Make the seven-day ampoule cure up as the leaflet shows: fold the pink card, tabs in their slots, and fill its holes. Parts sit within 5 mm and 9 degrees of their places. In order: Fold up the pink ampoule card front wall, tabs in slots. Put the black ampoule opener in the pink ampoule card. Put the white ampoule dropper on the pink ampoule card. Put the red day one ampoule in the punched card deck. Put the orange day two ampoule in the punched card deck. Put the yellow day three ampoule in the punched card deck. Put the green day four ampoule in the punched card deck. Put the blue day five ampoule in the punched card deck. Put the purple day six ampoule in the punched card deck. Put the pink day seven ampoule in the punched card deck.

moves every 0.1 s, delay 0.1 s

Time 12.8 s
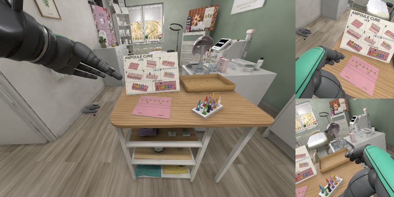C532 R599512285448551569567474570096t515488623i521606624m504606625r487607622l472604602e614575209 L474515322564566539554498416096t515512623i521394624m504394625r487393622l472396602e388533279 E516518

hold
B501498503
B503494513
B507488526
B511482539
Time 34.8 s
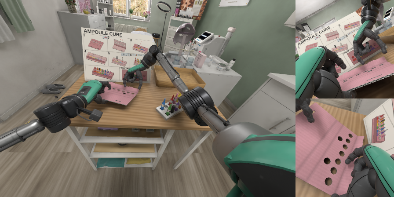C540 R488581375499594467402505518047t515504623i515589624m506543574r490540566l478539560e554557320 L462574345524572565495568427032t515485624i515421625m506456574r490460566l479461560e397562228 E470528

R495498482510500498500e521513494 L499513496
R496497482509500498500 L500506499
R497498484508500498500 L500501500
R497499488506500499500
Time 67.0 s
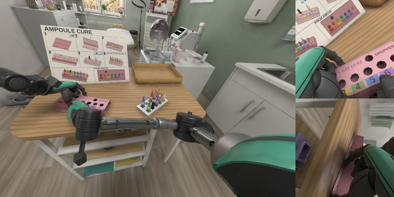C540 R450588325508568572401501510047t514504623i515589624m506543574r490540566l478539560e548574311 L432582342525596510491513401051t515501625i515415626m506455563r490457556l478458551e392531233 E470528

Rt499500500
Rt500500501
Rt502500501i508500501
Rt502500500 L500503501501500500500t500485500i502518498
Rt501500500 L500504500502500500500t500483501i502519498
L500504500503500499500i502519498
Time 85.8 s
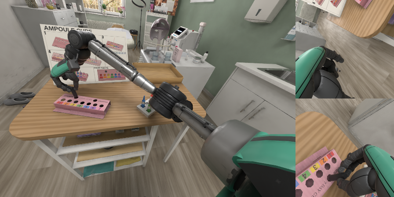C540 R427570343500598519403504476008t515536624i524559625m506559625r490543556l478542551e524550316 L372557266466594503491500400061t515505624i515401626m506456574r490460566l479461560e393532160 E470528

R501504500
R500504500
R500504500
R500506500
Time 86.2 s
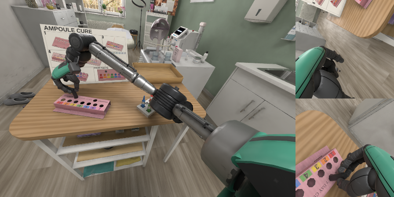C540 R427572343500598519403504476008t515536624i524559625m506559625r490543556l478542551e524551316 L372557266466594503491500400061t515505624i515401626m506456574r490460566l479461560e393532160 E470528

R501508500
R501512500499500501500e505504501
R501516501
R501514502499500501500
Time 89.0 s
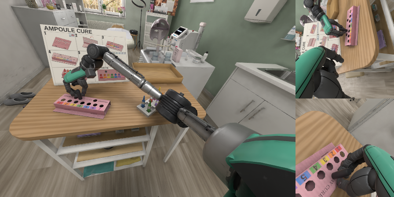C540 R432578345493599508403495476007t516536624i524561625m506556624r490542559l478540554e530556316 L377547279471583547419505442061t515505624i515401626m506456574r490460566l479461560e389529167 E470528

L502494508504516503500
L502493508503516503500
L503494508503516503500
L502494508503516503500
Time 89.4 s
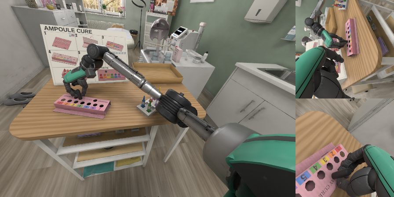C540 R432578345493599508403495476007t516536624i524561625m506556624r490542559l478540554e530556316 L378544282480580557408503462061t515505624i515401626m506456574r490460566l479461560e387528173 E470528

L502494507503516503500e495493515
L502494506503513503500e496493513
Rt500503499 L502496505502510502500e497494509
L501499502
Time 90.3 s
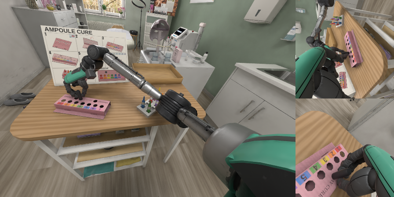C540 R432579345493599508403495476007t515536624i524561625m506556624r490542559l478540554e530556316 L379543286489577563402501482061t515505624i515401626m506456574r490460566l479461560e385525179 E470528

Rt500501500i500499500
Rt500499500i500501500
Rt500498500i500501500m500502500
Rt500498500i500502500m500503500
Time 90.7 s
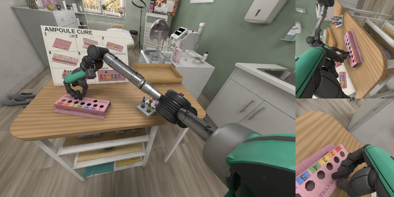C540 R432579345493599508403495476009t515535624i524562626m506556624r490542559l478540554e530556316 L379543286489577563402501482061t515505624i515401626m506456574r490460566l479461560e385525179 E470528

Rt500497500i500503500m500503500
Rt500494500i500506500m500507501r500500502l500500502
Rt500492500m500509501r500498503
Rr500498504
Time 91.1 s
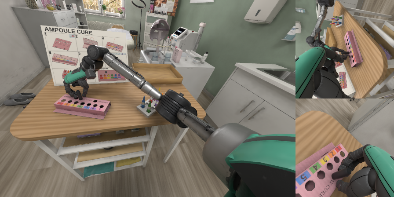C540 R432579345493599508403495476021t515529624i524567626m507564625r490542561l478540555e530556316 L379543285489577563402501482061t515505624i515401626m506456574r490460566l479461560e386525179 E470528

Rm500504501r500498503l500500502
Rr500500502
Rm500501500r500500502l500500502
R500499499r500500502
R501493498
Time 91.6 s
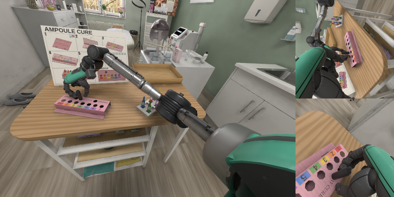C540 R432579345493599508403495476027t515526624i524568626m507568625r490540565l478540558e530556316 L379543285489577563402501482061t515505624i515401626m506456574r490460566l479461560e386525179 E470528

R502487497l501499502
R502483496
R502485496
R502491497
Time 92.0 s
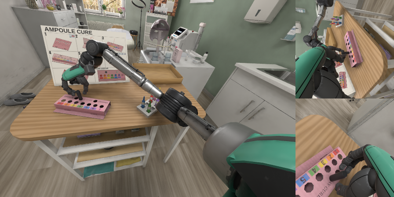C540 R432573344493599508403495476027t515526624i524568626m507568625r490540566l479539560e530554317 L379543286489577563402501482061t515505624i515401626m506456574r490460566l479461560e385525179 E470528

R501496499
hold
Rt500502500i500497500m500498500
Rt500504500i500494499m500496500
Ri500494499m500496500
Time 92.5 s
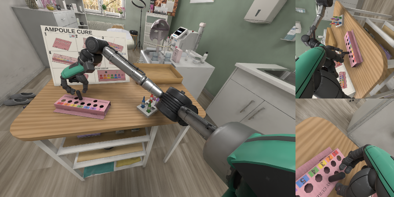C540 R433572343493599508403495476025t515527624i524566626m507567625r490540566l479539560e530554317 L379543285489577563402501482061t515505624i515401626m506456574r490460566l479461560e386525179 E470528

Rt500503500i500495500m500495500
Rt500503500m500495500
Rt500503500i500496500m500495500
Rt500503500i500495500m500495500
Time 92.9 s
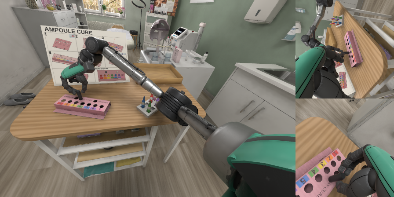C540 R433572343493599508403495476015t515531624i524560625m507561625r490540566l479539560e530554317 L379543286489577563402501482061t515505624i515401626m506456574r490460566l479461560e386525179 E470528

Rt500503500i500495500m500495500
Rt500499500i500501500m500495500
Rm500495500
Rt501503499i500497499m500499499
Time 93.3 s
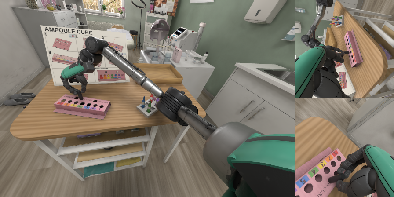C540 R433572343493599508403495476011t515531624i524558626m507556626r490540566l479539560e530554317 L379543286489577563402501482061t515505624i515401626m506456574r490460566l479461560e385525179 E470528

Rt501509498i499494499m499499499r500501499l500500499
Rt500508498m500500499r500500497l500500497
Rm500499499
Rt501507498i499495498m500498499r500500497l501500497
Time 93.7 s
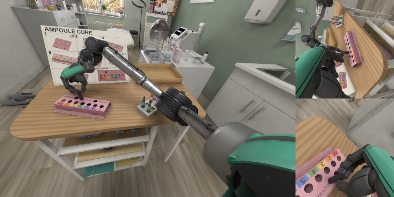C540 R433572343493599508403495476009t514533624i524558626m506555625r490540564l479539558e530554317 L379543286489577563402501482061t515505624i515401626m506456574r490460566l479461560e385525179 E470528

Rt502508498i499494498r500500497l501501498
Rr500500497l501501498
R500500500499500500500r500500497l500500498
R498498500498500501500r500500497l500500498
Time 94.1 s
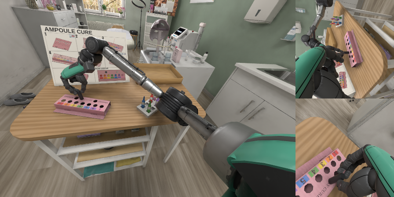C540 R433572343493599508403495476008t514533624i524557626m506555625r490540560l479540555e530554317 L379543286489577563402501482061t515505624i515401626m506456574r490460566l479461560e385525179 E470528

R496496501498500501500t501508498m500497499l500500498
R492496503498500502500t501509498i499493498r500501498l500501498
R489497504497500502500
R487499502l500501499
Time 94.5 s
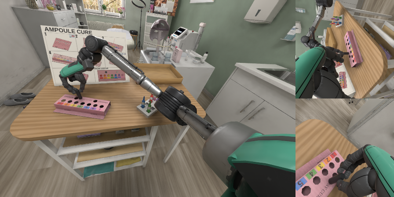C540 R430571344491600504403492476007t514533624i524557626m506554625r491540558l479541552e527553316 L379543286489577563402501482061t515505624i515401626m506456574r490460566l479461560e385525179 E470528

R488500501t502509497r499501499l500501499
Ri498493497
R498500501t502510497r499501499
Rr500502499
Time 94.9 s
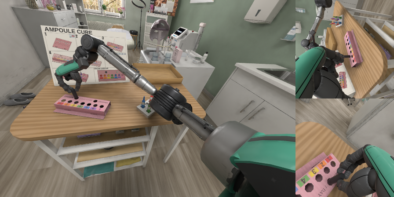C540 R427571345491600503403492476007t514533624i525557626m506554625r490541557l478542551e524551316 L379543285489577563402501482061t515505624i515401626m506456574r490460566l479461560e386525179 E470528

hold
Rt503510497i498492497
R500501499
R500503500
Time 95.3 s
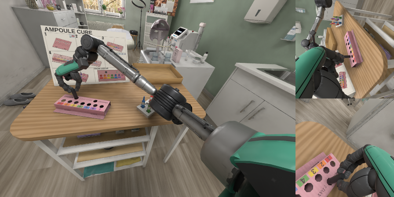C540 R426571345490600503403491476007t515533624i524557625m506554625r490543556l478542551e524551316 L379543285489577563402501482061t515505624i515401626m506456574r490460566l479461560e386525179 E470528

R501505500
R501506500
R500509500
R500511500
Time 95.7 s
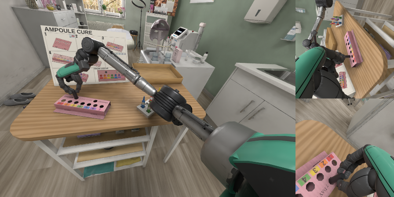C540 R426574345491600503403492476007t515533624i524557625m506554625r490543556l478542551e524553315 L379543285489577563402501482061t515505624i515401626m506456574r490460566l479461560e385525179 E470528

R500512500
R500510500
R500507500
R500505499
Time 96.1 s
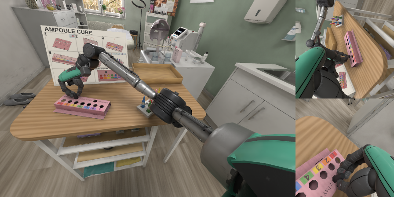C540 R426578345491600503403492476007t515533624i524557625m506554625r490543556l478542551e525555315 L379543285489577563402501482061t515505624i515401626m506456574r490460566l479461560e386525179 E470528

hold
hold
hold
Rt502508498i498494498m500498499
Rt501503500i499498500m500499500
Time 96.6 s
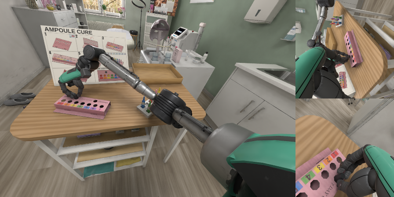C540 R426579344491600503403492476007t515533624i524557626m506554625r490543556l478542551e525555315 L379543286489577563402501482061t515505624i515401626m506456574r490460566l479461560e386525179 E470528

Rt500499500i500501500m500501500
Rt500499500i500501500m500502500
Rt500498500i500502500m500502500
Rt500498500i500502500m500503500
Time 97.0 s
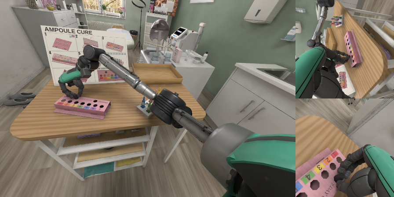C540 R426579344491600503403491476011t514531624i524559626m506556625r490543556l478542551e525555315 L379543286489577563402501482061t515505624i515401626m506456574r490460566l479461560e386525179 E470528

Rt500495500i500507499m500508500r500499501l500499501
Rt500495500m500509500r500499502l500500503
Rt501498500m500507500r500498506l500499503
Rr500499504l501498506
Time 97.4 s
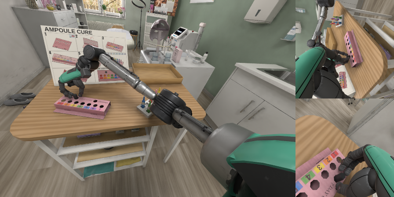C540 R426579344491600503403491476023t515527624i524566625m506565625r490542559l478541553e525555315 L379543286489577563402501482061t515505624i515401626m506456574r490460566l479461560e386525179 E470528

R500498500
R501489500r500498503l500500503
R502479500500501500500i499500500r500498503l500500502
R511467501500505500500r500499503 L500499500
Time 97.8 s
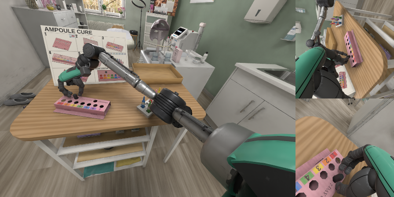C540 R427575344490600503403491477024t515527624i524566625m506566625r490539563l478540558e525553315 L379543285489577563402501482061t515505624i515401626m506456574r490460566l479461560e386525178 E470528

R521463503499510501500
R532471504498515501500r500501501
R538484505497518502500r500501501
R541494505497519502500r500501501e545513507
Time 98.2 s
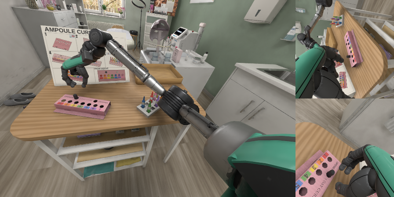C540 R438564346489599503401489496024t515527624i523566625m506566625r490540565l478539559e536555319 L379543286489577563402501482061t515505624i515401626m506456574r490460566l479461560e385525179 E470528

R542498505498519502500
R542501505498520501500r500500501
R541499505497520501500
R541500505497520501500
